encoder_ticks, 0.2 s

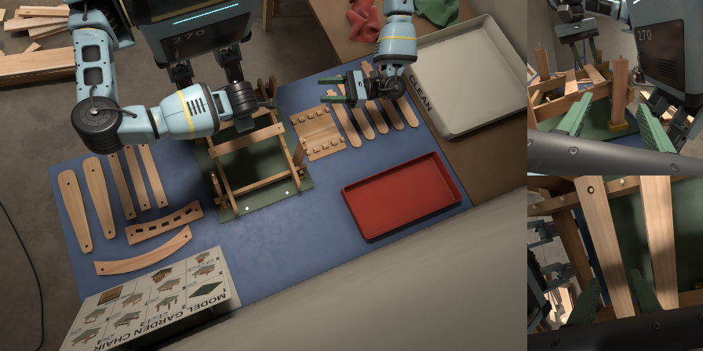R joints 119 15 -100 107 -68 80 -1, 344 0 180, -28 1 -96, 96 -1 -28, 42. L joints 80 72 -87 94 -11 86 -127, 352 277 173, -35 -94 -2, -92 34 -19, 60. Torso joints 450. Base. Camera 782 -126 1112, -25 13 -96, 38 93 3
3406,2215,916,3262,1269,2958,2034,42,2961,2864,1053,3114,1917,3021,602,60,450,0,0,2048

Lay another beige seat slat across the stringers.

3440,2289,913,3316,1275,2959,2087,42,2961,2864,1053,3115,1917,3020,602,60,450,0,0,2048
